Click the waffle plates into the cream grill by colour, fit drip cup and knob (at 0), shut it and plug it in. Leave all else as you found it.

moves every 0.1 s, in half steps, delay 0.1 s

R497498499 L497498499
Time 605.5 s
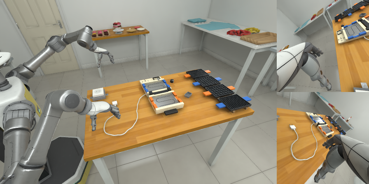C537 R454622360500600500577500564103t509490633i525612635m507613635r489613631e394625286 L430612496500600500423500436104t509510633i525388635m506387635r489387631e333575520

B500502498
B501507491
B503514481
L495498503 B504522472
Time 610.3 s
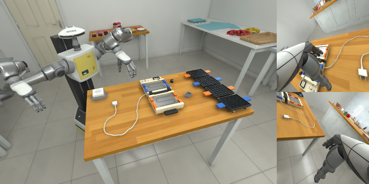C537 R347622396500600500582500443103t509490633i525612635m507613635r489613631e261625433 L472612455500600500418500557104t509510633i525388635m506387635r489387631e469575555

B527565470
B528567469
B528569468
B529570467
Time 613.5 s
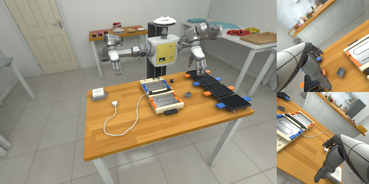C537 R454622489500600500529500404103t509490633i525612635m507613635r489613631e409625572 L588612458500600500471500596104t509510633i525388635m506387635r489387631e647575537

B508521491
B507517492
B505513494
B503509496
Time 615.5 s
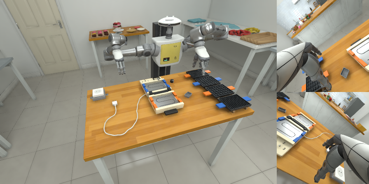C537 R461622491500600500526500403103t509490633i525612635m507613635r489613631e419625576 L594612456500600500474500597073t509510633i516388634m507453584r490457572e657575533

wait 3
Ri499500500m500493500r500499500
Ri496500500m499472494r499479500
Ri493500500m499446474r499445485
Ri493500499m500444451r500436458
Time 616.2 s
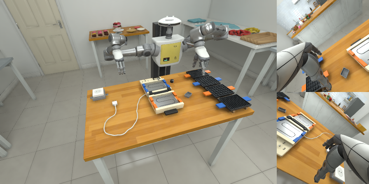C537 R461622491500600500526500403101t509490633i524612635m506603635r488608632e419625576 L594612456500600500474500597074t509510633i516388634m506453581r489457572e657575533

Rm501465457r501454443
Rm501488475r502483456
Rm501497492
Rm500499494r501500494
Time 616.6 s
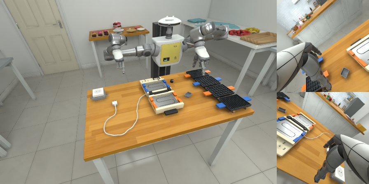C537 R461622491500600500526500403072t509490633i517608636m506548587r489543578e419625576 L594612456500600500474500597074t509510633i516388634m506453581r489457572e657575533

hold
hold
Rr500500499
hold
hold
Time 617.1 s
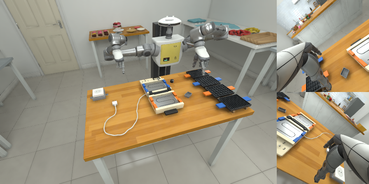C537 R461622491500600500526500403071t509490633i517608636m506547581r490543571e419625576 L594612456500600500474500597074t509510633i516388634m506453581r489457572e657575533

hold
R503498501501502497500
R505498501503504493500
R509500499506506490500e502508487 Le496502498
R512500497505508485500e505512481
R516500495508510482500e503514482
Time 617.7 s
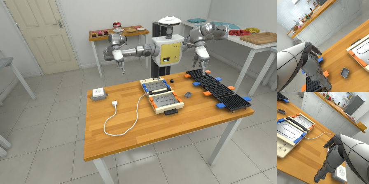C537 R462622491504600502523501403071t509490633i517608636m506547581r490543571e419625575 L594612456500600500474500597074t509510633i516388634m506453581r489457572e657575533

R521498492512512477500e505512476
R525500492514514473500e508514467
R530494487516516472500e509516464
R533496489519518470500e512520458
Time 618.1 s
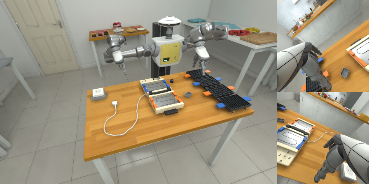C537 R467622489521597509516506401071t509490633i517608636m506547581r490543571e420628570 L594612455500600500474500597074t509510633i516388634m506453581r489457572e657575533

R538492486522518466500e515516454
R543488486526518466500e515514451
R548482483528518465500e518512448
R553478483532518467500e523512440
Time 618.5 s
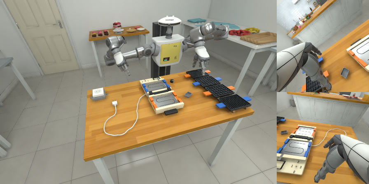C537 R475621486545587520506520402071t509490633i517608636m506547581r490543571e423632561 L594612456500600500474500597074t509510633i516388634m506453581r489457572e657575533

R557474482534516468500e527508435
R561470482538516470500e528502434
R566466482537514473500e532498432
R573466482535510477500e539498425
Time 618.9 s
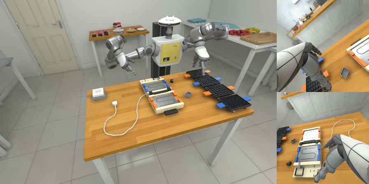C537 R488615483567567533501543410071t509490633i517608636m506547581r490543571e428633548 L594612456500600500474500597074t509510633i516388634m506453581r489457572e657575533

R585470482529502483500e548506420
R607480480520490486500e561510410
R639490483503474489500e578518400
R673498490484458493500e601524389
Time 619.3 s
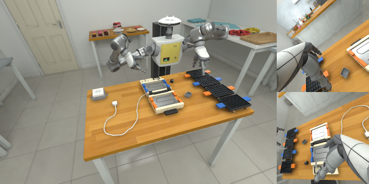C537 R506609478575549545507561421071t509490633i517608636m506547581r490543571e438633531 L594612456500600500474500597074t509510633i516388634m506453581r489457572e657575533

R708500509465442495500e626522383
R735496535450432495500e649512383
R746490565441426495500
R741486592438426497500
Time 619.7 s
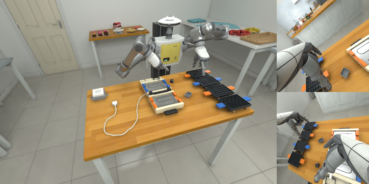C537 R547609480555558561541545420071t509490633i517608636m506547581r490543571e463635507 L594612455500600500474500597074t509510633i516388634m506453581r489457572e657575533

R722490610439434504500
R693504609446450511500e653444453
R653522581456474519500e624432473
R610534539463500524500e588432487
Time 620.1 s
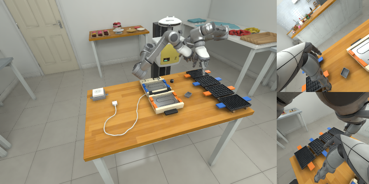C537 R588609496526581553573520434071t509490633i517608636m506547581r490543571e499626491 L595612455500600500474500597074t509510633i516388634m506453581r489457572e656575533

R572542499471522526500e558440496
R544542472475536524500e538444501
R523538456476542522500e523452503
R510530450475542517500e515452505
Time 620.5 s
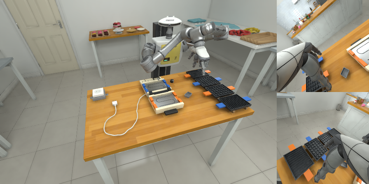C537 R609618500508595530564518425071t509490633i517608636m506547581r490543571e513611489 L595612456500600500474500597074t509510633i516388634m506453581r489457572e656575533

R504524449478540513500e510458506
R499516452478536511500e506460506
R495512456479530508500e508472505
R493508465480524505500e505478504
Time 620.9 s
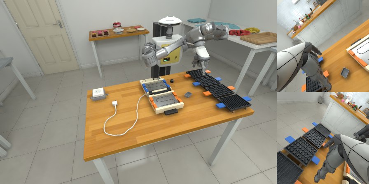C537 R610623490503599515541513410071t509490633i517608636m506547581r490543571e516601490 L595612456500600500474500597074t509510633i516388634m506453581r489457572e656575533

R493504472484520505500e505482504
R495500480488514503500e502486503
R497500488492508502500e501494502
R498498497496504500500
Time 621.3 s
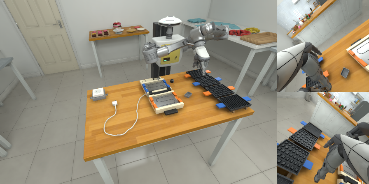C537 R609625482500600503524502403071t509490633i517608636m506547581r490543571e517596491 L595612456500600500474500597074t509510633i516388634m506453581r489457572e656575533

hold
hold
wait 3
R500498504
hold
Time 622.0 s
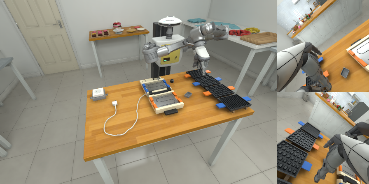C537 R609625481500600500522500402071t509490633i517608636m506547581r490543571e517596492 L595612456500600500474500597074t509510633i516388634m506453581r489457572e656575533

hold
hold
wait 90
R499518503t501504501i499500500e496496500 L518486491t501496501i500507502
R499538503t501508501i499497500e489492502 L540474481500498500500t501492501i500511502
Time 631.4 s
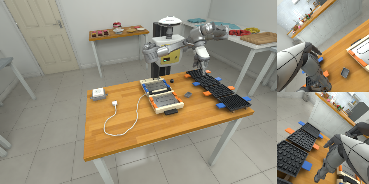C537 R609625481500600500522500402071t509490633i517608636m506547581r490543571e517596492 L595612455500600500474500597073t509510633i516388634m506453581r489457572e656575533

R501554502t502510501i500494500e492510498 L566468477500496500500t502490501i500513501
R501558502t502511500i500491500 L581472484498496501500t502489500i500511500
R501544502t501509500i500491500 L592484506t501491500i500509500
R500526504t502509500i500490500 L595502530t501491500i500509500
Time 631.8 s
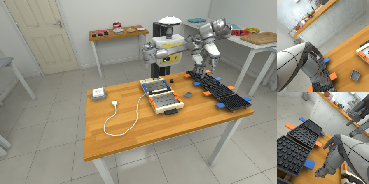C537 R609635481500600500522500402057t510501634i516601636m506547581r490543571e516597491 L607606451500600500472500596056t510499634i516402636m506453581r489457572e661574535

R500514504t502510500i500491500 L598510547t501491500i500511500
R499510503t502510500i500491500 L597516549t502490500i500510500
R498510501t502509500i500491500 L593520551t501491500i500504500
R498510501t500504499i500495499m500500499 L587526553t500498500
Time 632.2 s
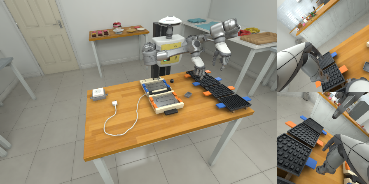C537 R609640481500600500522500402037t513514634i516588636m506547581r490543571e515600491 L630609460499600499472501596036t512487634i516415636m506453581r489457572e680577544

R498508501t502524496i503476495m500500497r500500498 L579532555t500488498i501516497m500500498r500500498
R499504503t500498500i500498500m500500499r499500500 L571540558t500503500i500502500m500500499r500500499
R499504503t500498501m500500501 L565548562t500501500
Rt498492502i498510502r500500501 L558554563t500499500i500497500m500500501r500500501
